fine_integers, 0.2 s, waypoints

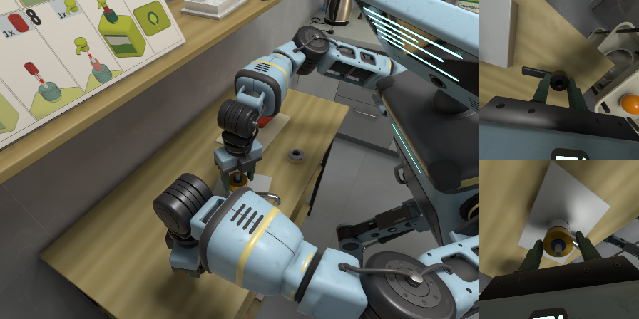R 569 1 116, 0 0 -100, -87 -49 0, 63. L 649 236 130, 0 0 -100, 12 99 0, 33. Base. Camera 559 495 698, 1 -70 -71, -100 -2 0
56921,95,11579,27121,-15849,24,6295,64934,23614,12986,1883,31330,29,3274,0,0,0

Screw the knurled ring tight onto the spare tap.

56921,94,11579,30075,-9081,24,6294,64924,23608,13012,1883,31331,28,0,-4,-9,0
